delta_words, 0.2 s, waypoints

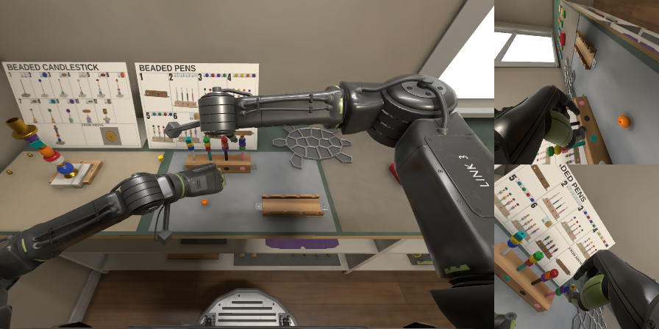R -39 376 429, 21 95 23, -16 -20 97, 11, tips 14 28 125, 15 65 125, 6 43 74, -10 40 66, -21 39 59. L -102 480 340, -3 71 71, -100 4 -8, 13, tips 15 -27 124, 15 -66 125, 7 -44 74, -10 -40 66, -22 -39 60. Base. Head 0 50. Camera 560, 0 77 64, 100 0 0

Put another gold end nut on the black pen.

R left 6 down 3 near 7 tipaway 3 ccw 7 tipright 5 close 1t500500500i500500500m500500500r500500500l500500499 L left 36 down 2 near 24 tipnear 9 ccw 2 tipright 1 close 1t500500500i500499500m500500500r500500500l501500499 B500500500
